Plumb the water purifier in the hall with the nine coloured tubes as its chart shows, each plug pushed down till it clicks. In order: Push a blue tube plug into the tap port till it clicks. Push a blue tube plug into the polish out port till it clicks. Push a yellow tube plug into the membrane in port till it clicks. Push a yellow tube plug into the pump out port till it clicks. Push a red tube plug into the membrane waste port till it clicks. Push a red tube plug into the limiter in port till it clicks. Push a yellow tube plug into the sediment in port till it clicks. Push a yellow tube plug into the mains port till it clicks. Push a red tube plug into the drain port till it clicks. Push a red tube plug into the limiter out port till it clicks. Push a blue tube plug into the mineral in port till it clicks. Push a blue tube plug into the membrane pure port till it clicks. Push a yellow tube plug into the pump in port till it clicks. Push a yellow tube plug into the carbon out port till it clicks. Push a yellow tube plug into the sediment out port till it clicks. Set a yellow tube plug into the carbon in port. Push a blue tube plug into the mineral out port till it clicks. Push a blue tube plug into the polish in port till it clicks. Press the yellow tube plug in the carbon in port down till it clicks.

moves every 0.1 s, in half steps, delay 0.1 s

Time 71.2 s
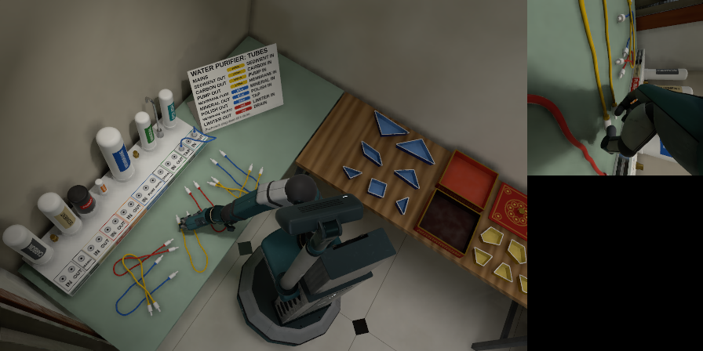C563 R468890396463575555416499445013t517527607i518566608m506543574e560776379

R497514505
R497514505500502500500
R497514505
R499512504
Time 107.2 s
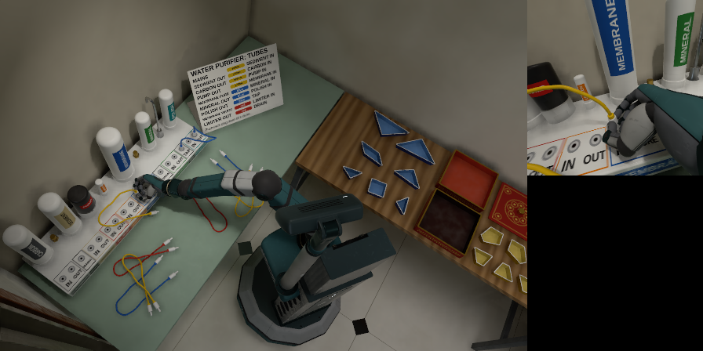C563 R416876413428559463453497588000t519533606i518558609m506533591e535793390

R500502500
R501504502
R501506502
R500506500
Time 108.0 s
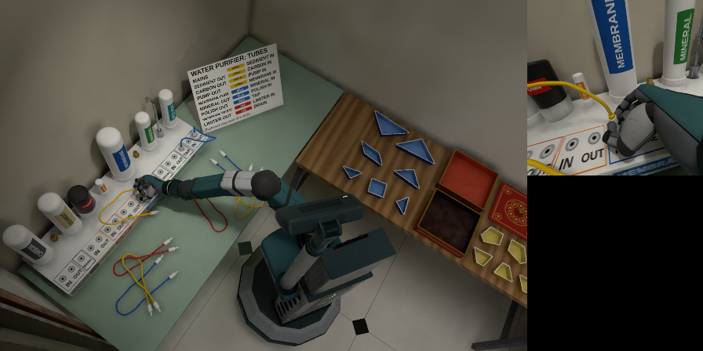C563 R416878413428559463453497588000t519534606i518558609m506533591e535794390

hold
hold
hold
hold
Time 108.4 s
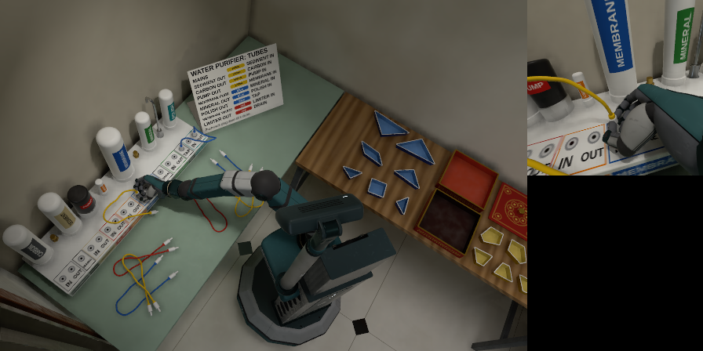C563 R416878413428559463453497588000t519534606i518558608m506533591e534794390

hold
hold
R502504501503498503500
R504506501507498504500
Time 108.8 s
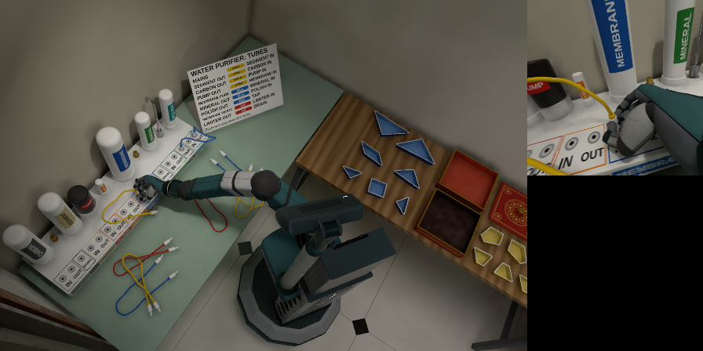C563 R416878413428559463453497588000t519534606i518558609m506533591e534794390

R506508500507498504500
R504508501
R504506501502500501500
hold
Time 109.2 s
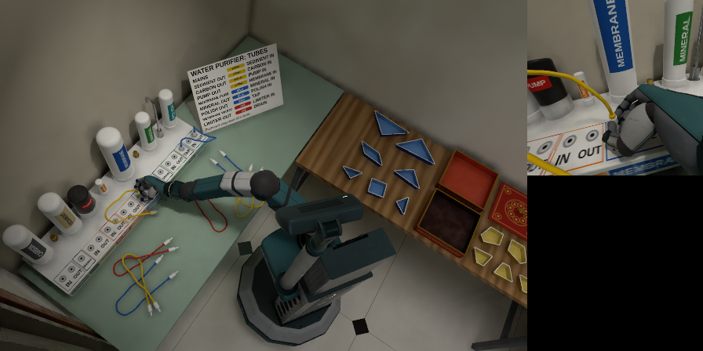C563 R416879413427558465451491587000t520534606i518558609m506533591e534795390

hold
hold
hold
hold
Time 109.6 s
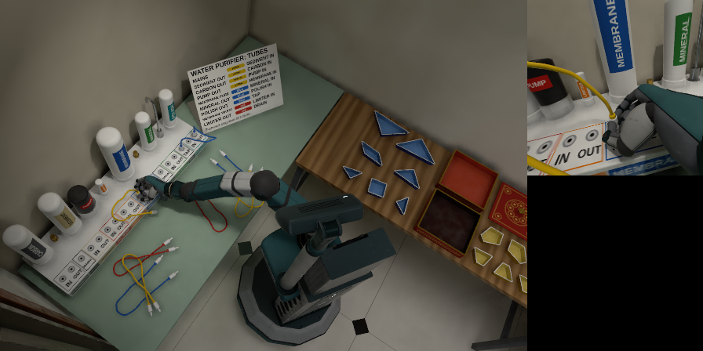C563 R416879413426558465451491587000t520533606i518558609m506533591e534795390

R502510499502500499500t498506497i501493496m500510483
R502518499504498501500t499513494i502487493m500509481
R503522497t500518490i504483489m501506485
R503524497
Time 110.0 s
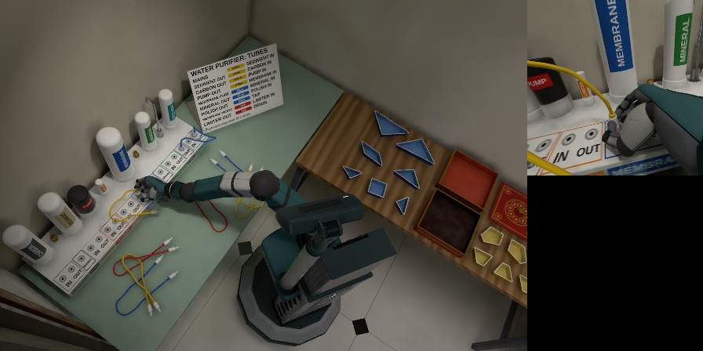C563 R416880413426558466451488586001t520534606i518559609m506541574e533795390

R502524499500500500500m500500497
R502522501m500500497
R502518501
Rm500500497
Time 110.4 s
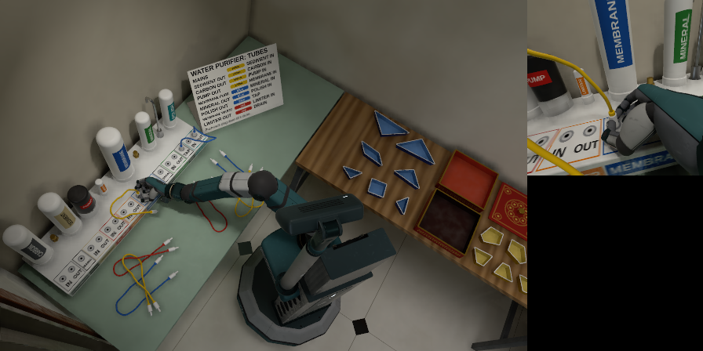C563 R416882413426557466451488586000t522534606i518559609m507541569e532797391

hold
Rm500500497
hold
hold
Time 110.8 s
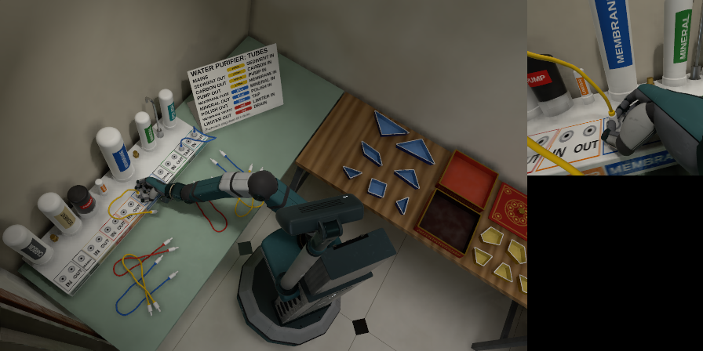C563 R416882413426557466451488586001t522534606i518559609m507541566e532797391

Rm500501499
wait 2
R504504499t497517490m500501499
R504496499
hold
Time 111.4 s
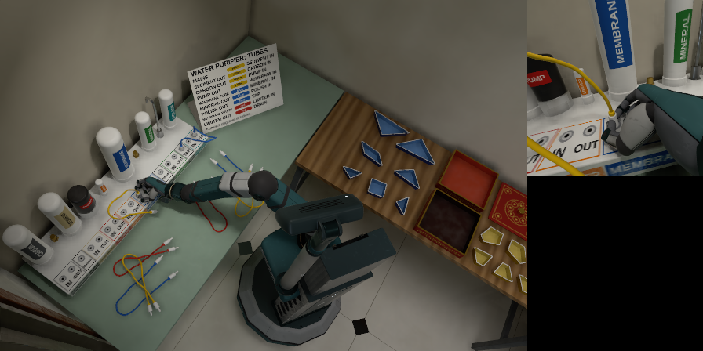C563 R417882413426558466451488586001t521534607i518559609m507543564e533796391

R504496499i504482488m500501499
hold
hold
Rm500502499
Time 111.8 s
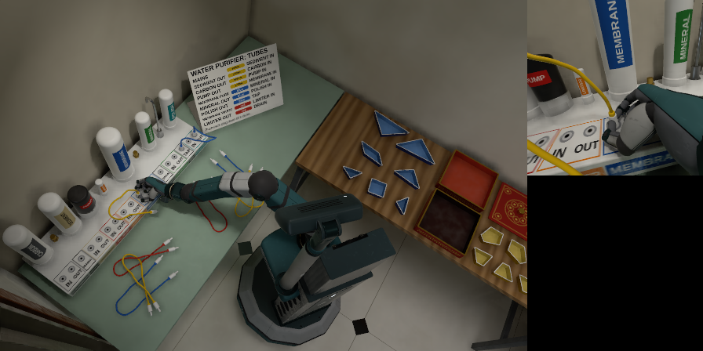C563 R417881413426558466451489586002t521534607i518559609m507544564e533796391

hold
hold
Rt499509495i502490494m500499500
Rt501500500i500499500
Rt500498500i500502500
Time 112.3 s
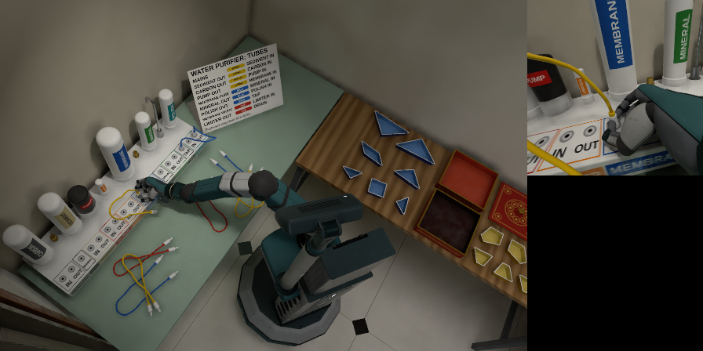C563 R417881413426558466451489586003t521534607i518559609m507545563e533796391

R502498499t500495502i499504500
Rt498491500i499510498m500499503
Rt497492500i499509498m500499506
Rt497496500i499505499m500500508
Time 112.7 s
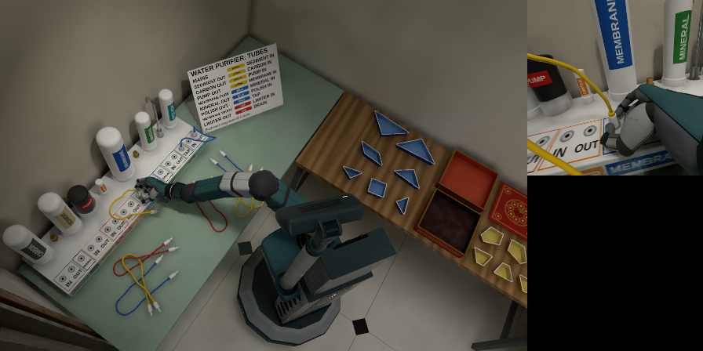C563 R417881413426558466451488586012t520528608i517566608m507543564e533796391

Rt498499499m500500506
R505496503i500499500m500500505
R512490507500502500500
R520486511m500500502
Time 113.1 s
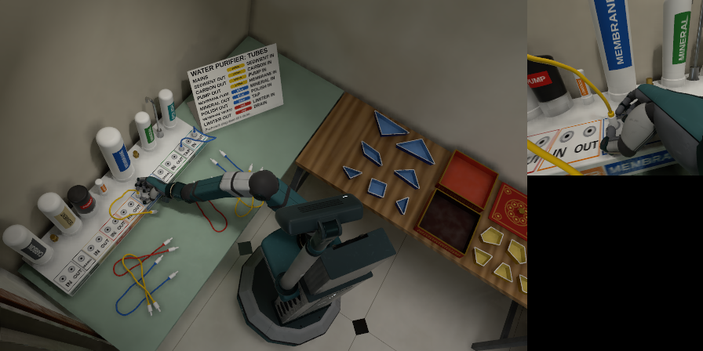C563 R418881413426558466451488586015t518526607i517569608m507543572e533796391

R522484510500502500500
R521480508500502500500m500501501
R525478507
R533472505500502500500
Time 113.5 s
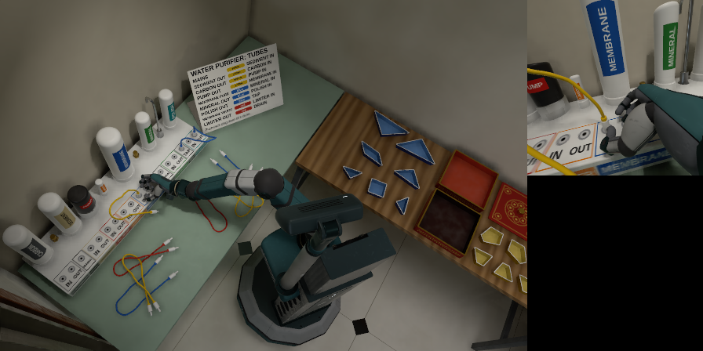C563 R423876416425558467453488587016t517526606i517569608m507544574e538791391

R544466500
R558468485
R574474466499498498500
R577480451499496498500
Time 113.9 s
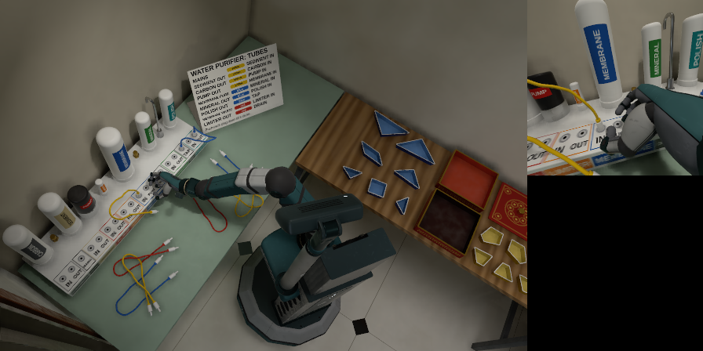C563 R433870414425558468453488588016t517526606i517569608m507544574e545785389

R573482444500494500500
R553482452507490496500
R520482467520486490500
R496482480531480485500
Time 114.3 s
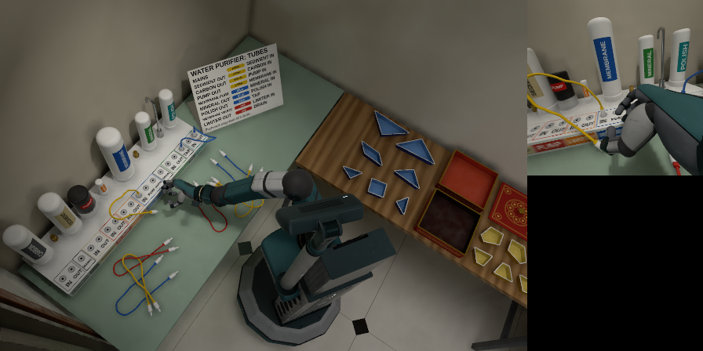C563 R446866404428561466448486585016t517526606i517569608m507544574e558777384

R488486487536478481500
R488486489540476480500
R491488490542474480500
R491490490541474482500
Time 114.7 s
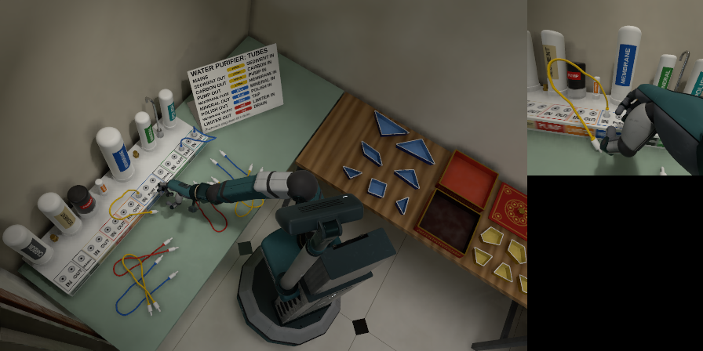C563 R445864402443578475433472569016t517526606i517569608m507544574e561776382

R491492490539474483500
R490496488537474483500
R492498488537474483500
R492498488535472484500
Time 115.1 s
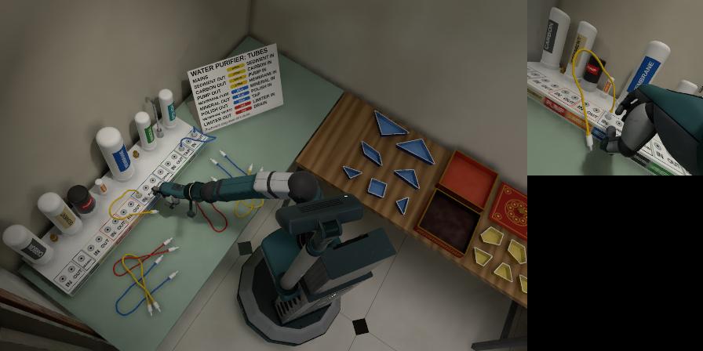C563 R443863400459591491416466542016t517526606i517569608m507544574e561775381

R492498488535472486500
R490500488535472486500
R490500488535472486500
R492500488535470486500
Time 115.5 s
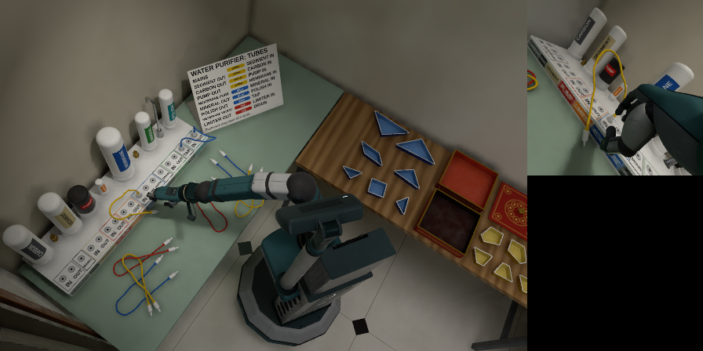C563 R442863399468595506407468517016t517526606i517569608m507544574e560776380

R494498487534470486500
R494498487534470486500
R492500488534470486500
R492500488534468486500
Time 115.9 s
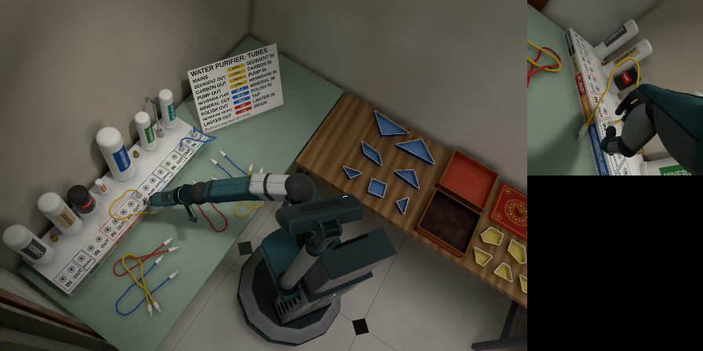C563 R440863397475593526404478485016t517526606i517569608m507544574e557777379

R494502487532468489500
R494500487532468489500
R495500489532468489500
R495504489532466489500
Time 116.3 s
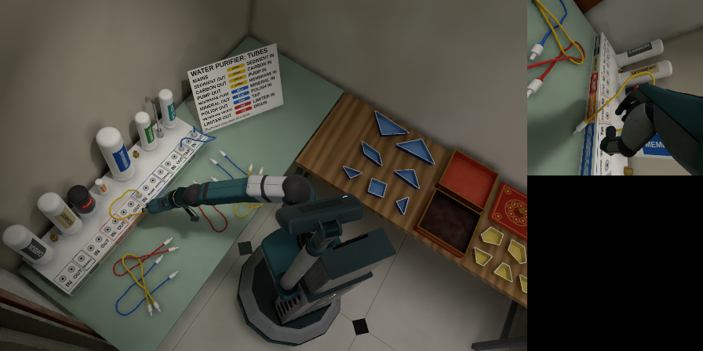C563 R439863395475587542409494459016t517526606i517569608m507544574e556778379

R495508489532466489500
R495516489532466489500
R495530489530466489500
R495542489530466489500
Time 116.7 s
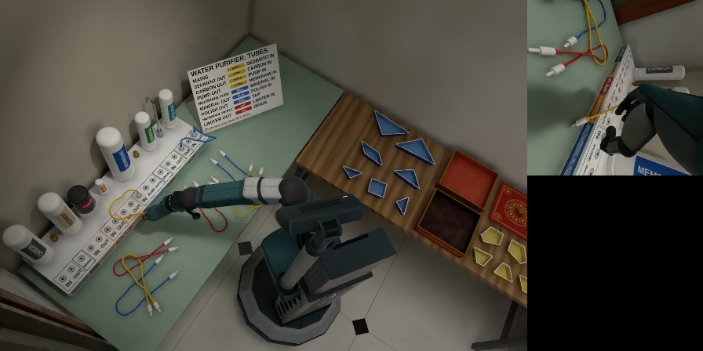C563 R438866394470579554421511440016t517526606i517569608m507544574e553779378

R497550490530466489500
R497556490530464489500
R497564490530464489500
R496552493523472493500
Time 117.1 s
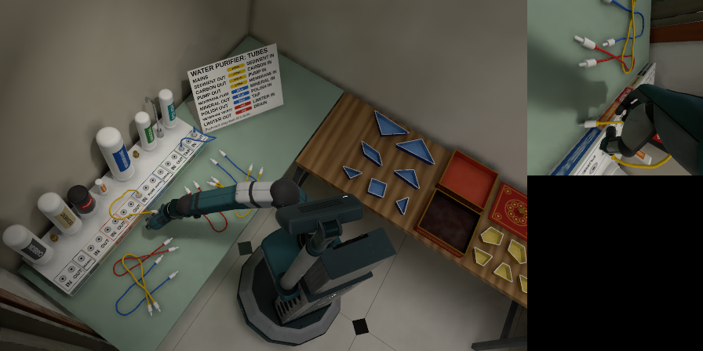C563 R437876392461569561441532426016t517526606i517569608m507544574e548782377

R499526496
hold
hold
hold
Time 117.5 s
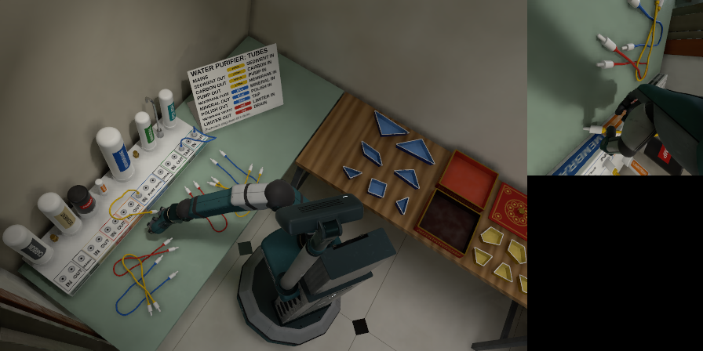C563 R436881392457565563448539424016t517526606i517569608m507544574e544784377

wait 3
R497506505t500499500i500501500
R496512509502498501500
R495516510503498503500
R496514509
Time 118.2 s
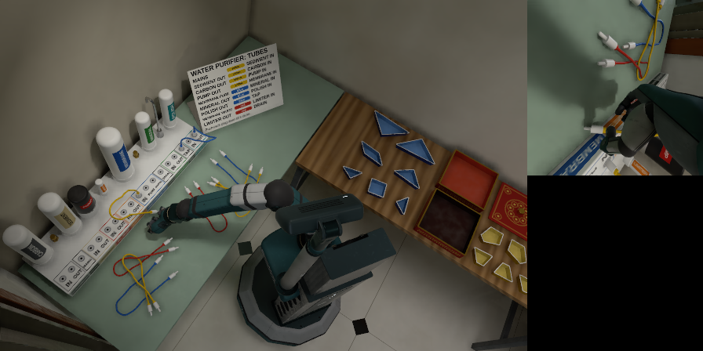C563 R436883392456564563448539424017t517525606i517569608m507544574e543785377

R497514511502500501500
R495512512
R493512510502500501500
R493512510
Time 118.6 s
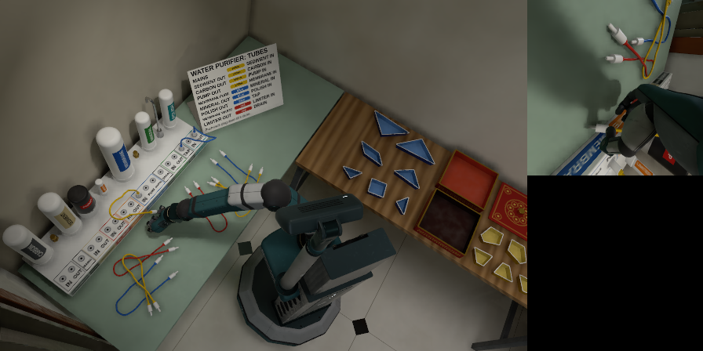C563 R435886395455563564448539424017t517525606i517569608m507544574e541786378

R495510510501500502500
R493508510
R493508510501502502500
R493508512
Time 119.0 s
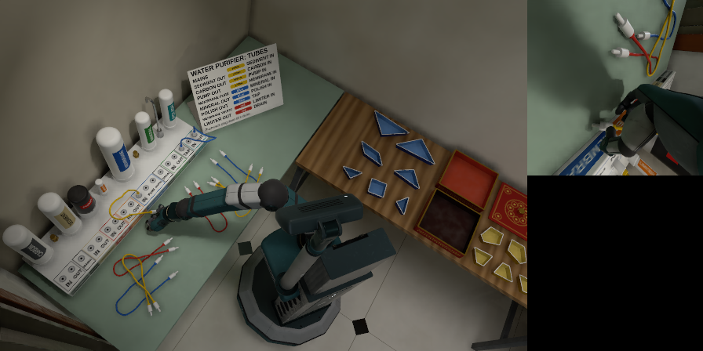C563 R433888397455562564447540425017t517525606i517569608m507544574e539788379

R493508512
R493506512500502500500
R493506512
R493504510500502500500
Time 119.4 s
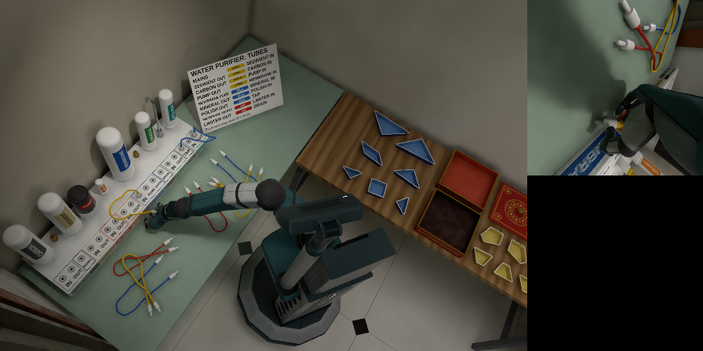C563 R431890399455561565446540426017t517525606i517569608m507544574e538790380

R494504508
hold
hold
hold
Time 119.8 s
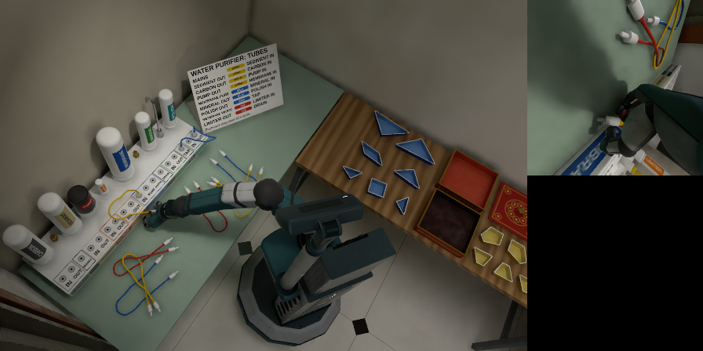C563 R430890401456561566445540426017t517525606i517569608m507544574e536791381

Rt500505500i501495500
hold
Ri500495500
Ri500495500
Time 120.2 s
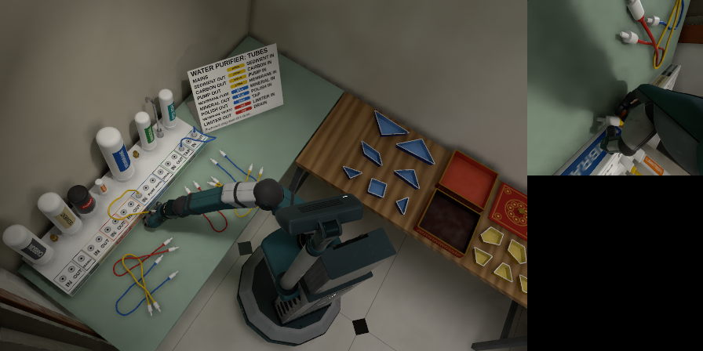C563 R430890401456561566445540426012t517528606i518566608m507544574e536791381

Rt500501500i500495500
Rt500501500i501495500
Rt500503500i501495500
Rt500504500i501495500
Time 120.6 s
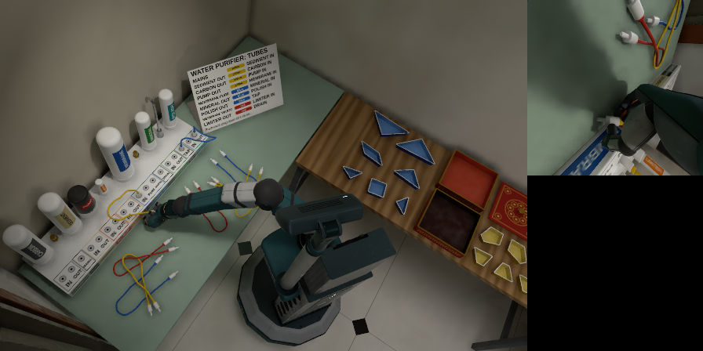C563 R430890401456561566445540426007t518530606i518560608m507544574e536791381

Rt500503498i500496498
Rt501509495i501491494m500500497
Rt502516491i503486490
Rt502516491m500500497
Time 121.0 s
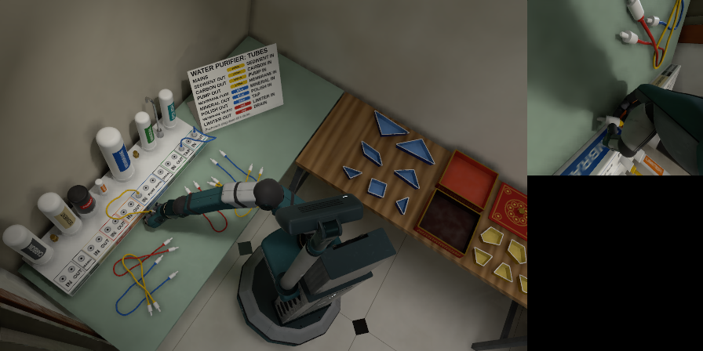C563 R430890401456561566445540426004t517532607i518558607m507544574e536791381

Rt502517491i503485492m500500497
Rm500500497
Rm500500497
Rm500500497
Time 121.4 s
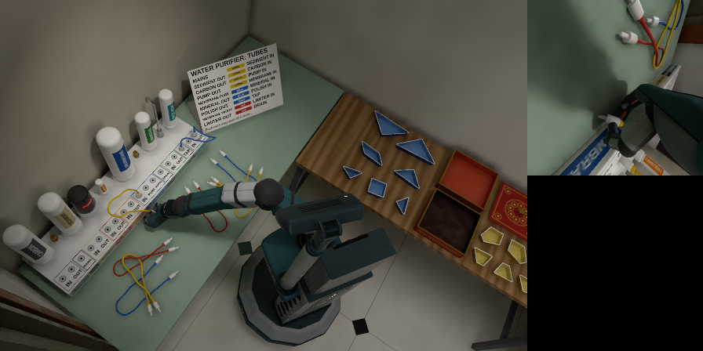C563 R430890401456561566445540426003t517533606i519557607m507544569e536791381

hold
Rm500500497
hold
Rm500500497
hold
R500500500
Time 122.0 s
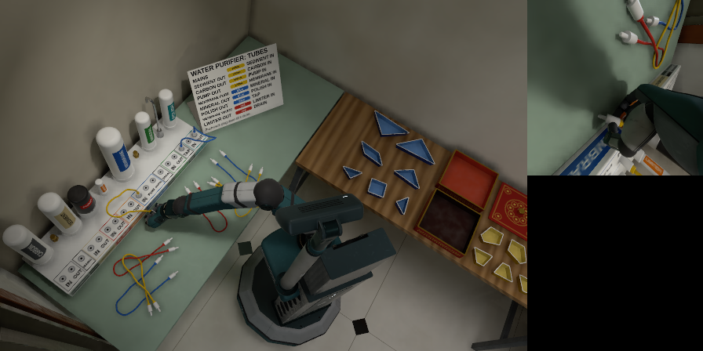C563 R430890401456561566446540426003t517533607i519557607m507544564e536791381

R500496500
R500490500
R500476500
R500462500
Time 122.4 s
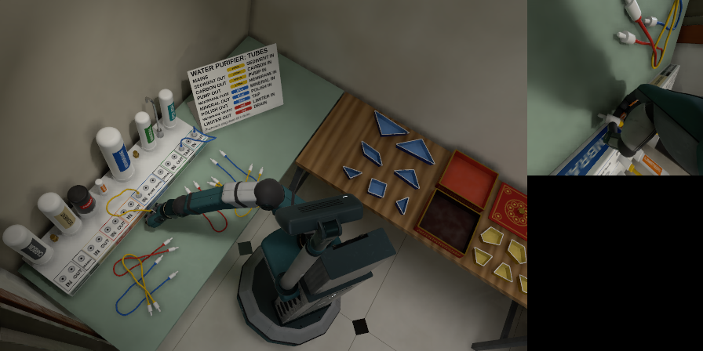C563 R430889401456561565446540426002t518533607i519557607m507544563e537790380

R501452498
R501450498499500502500
R503450495500500506500
R502448491500500508500
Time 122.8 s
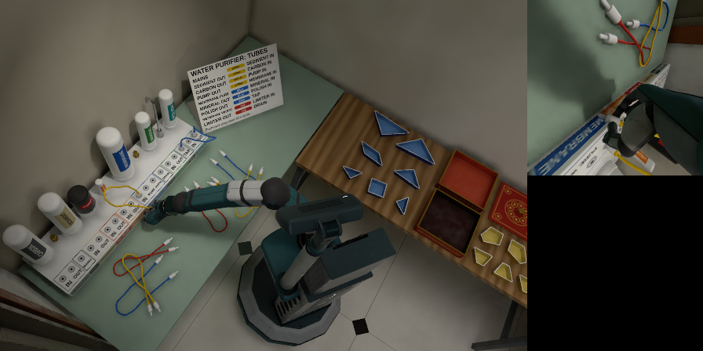C563 R430879400455561565445539426002t518533607i519557607m507544563e541787380

R502446487499500511500
R502448485498500513500
R499448482498500515500
R491452477498498515500
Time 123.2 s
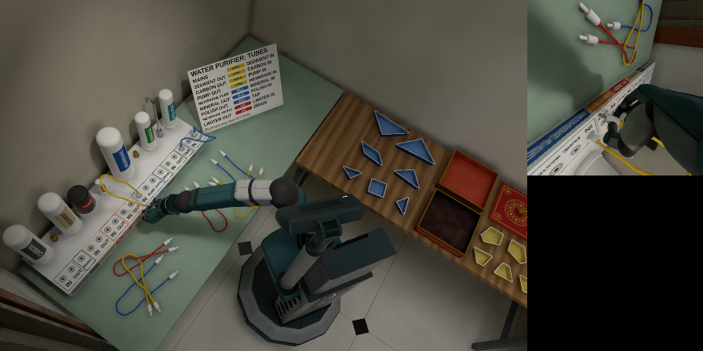C563 R431867397450557565442533426002t518533607i519557607m507544563e547782378

R483456471499498517500
R474458466497496520500
R469466463496496522500
R464476462496496522500
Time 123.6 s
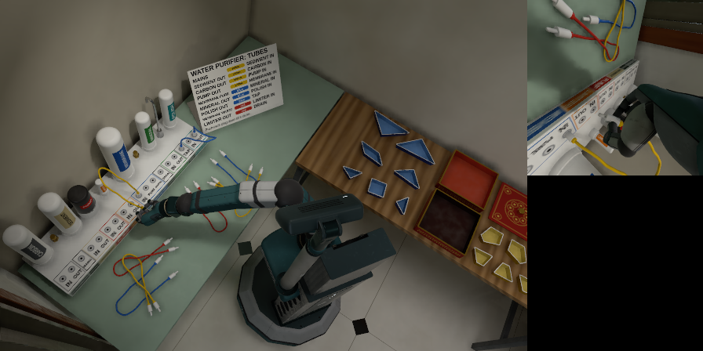C563 R426858391442551563439524424002t518533606i519557607m507544563e550780377

R460492464496496522500
R457504467495498524500
R454514470495498524500
R451520473495498524500
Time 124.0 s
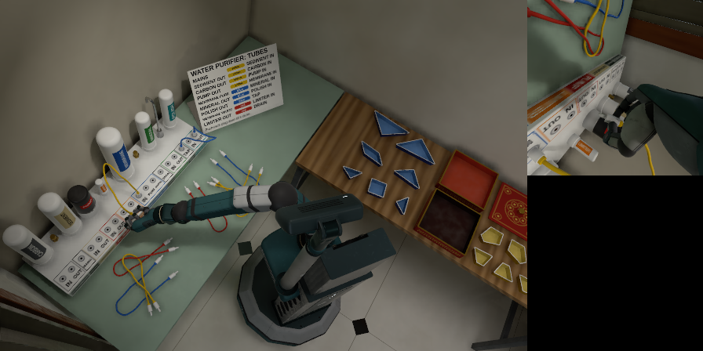C563 R417856384433543560438511422002t518534606i519557607m507544563e546783375

R450522485494500523500
R451522502495502520500
R450524514497504518500
R449528519498504513500
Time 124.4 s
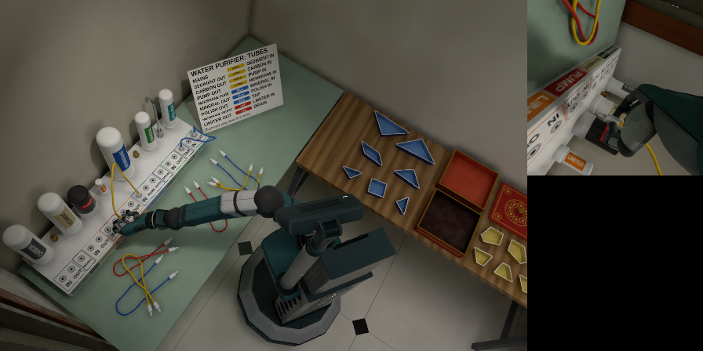C563 R406861383427535559437498423002t518534606i519557607m507544563e537790374

R459532518
R473534514499502504500
R484536509
R491538505
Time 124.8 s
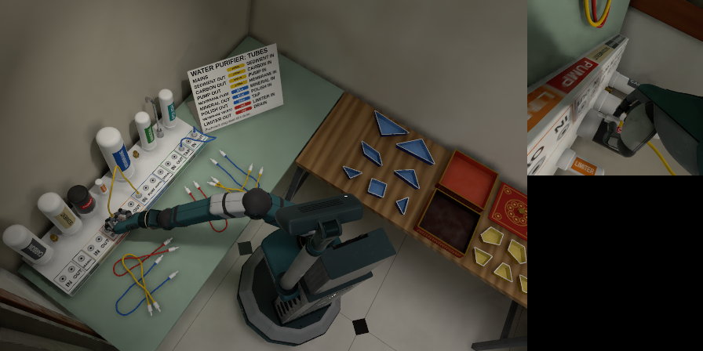C563 R398868386427532560435494424002t518534606i519557607m507544563e528799376

R496528501
hold
hold
hold
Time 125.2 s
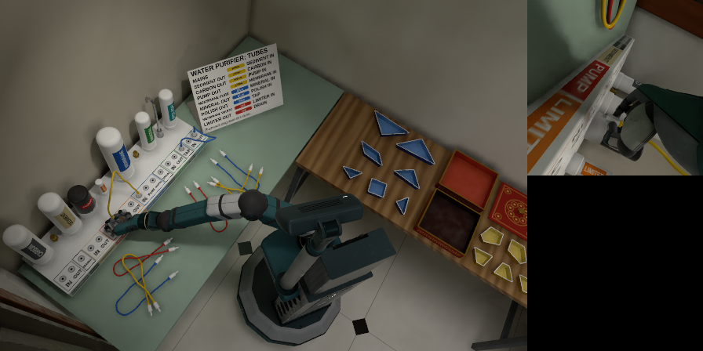C563 R397872387427531560435494424002t518534606i519557607m507544563e525803376

R500500500500500500500
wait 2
R502506501
R504512501
R502512501
hold
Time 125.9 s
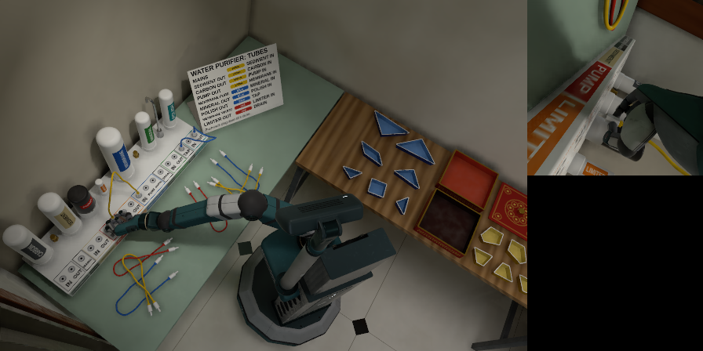C563 R397874387427531560435494424002t518534606i519557607m507544563e525803376

hold
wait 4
R504500501
R506502500t500516490m500501499
R504504501
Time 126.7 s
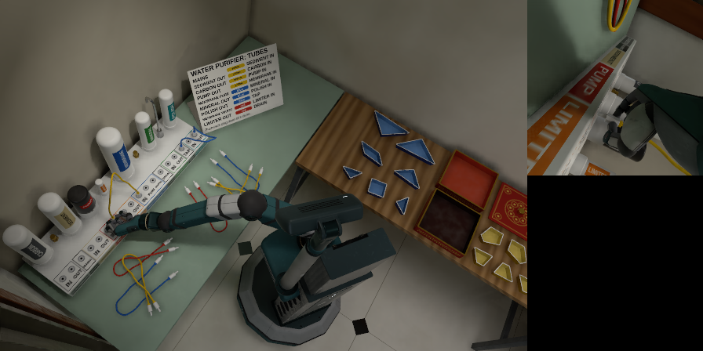C563 R397875387427531561435494424002t518534606i519557607m507544563e525803376

R500504500
R500506500
R500508500
R500510500
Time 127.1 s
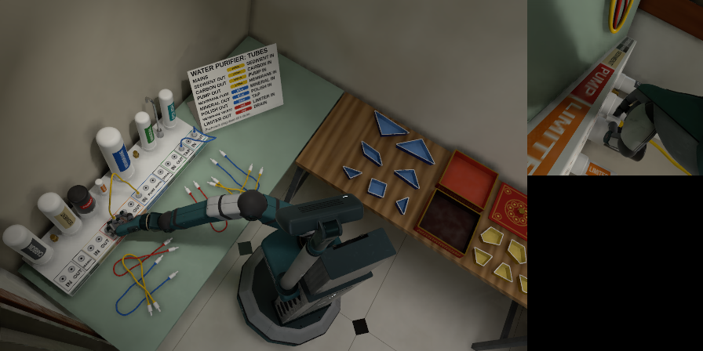C563 R398875387427531561435494424002t518534606i519557608m507545562e525803376

R500512500
hold
hold
hold
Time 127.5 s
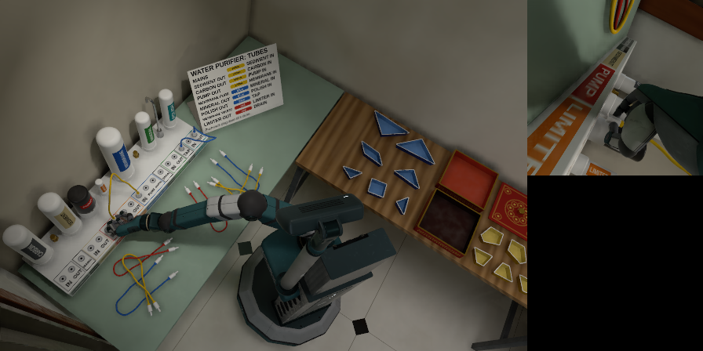C563 R398875387427531560435494424002t516534606i519557608m507545562e524804376

R501510502
hold
hold
R501504502
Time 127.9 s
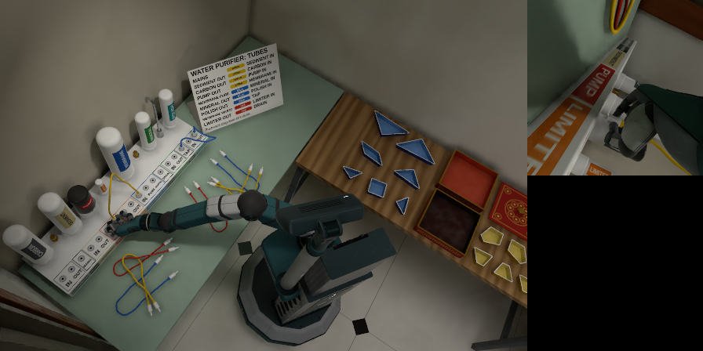C563 R398875387427531560435494424002t516534606i519557608m507545562e524804376

R500498500
R500492500
R500488500
R501490502
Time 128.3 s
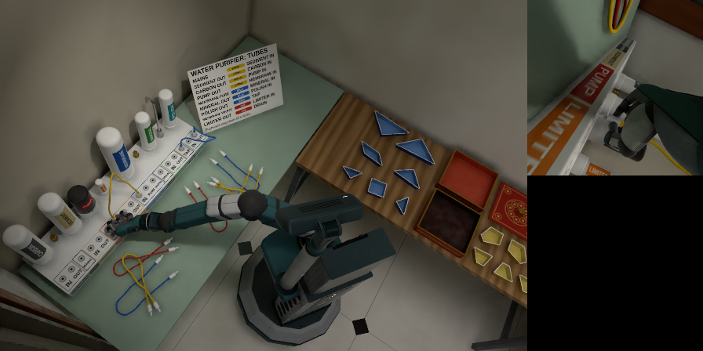C563 R398874387427531560435494424002t517534606i519557608m507545562e525803376

hold
hold
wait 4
R502504499
R502506499
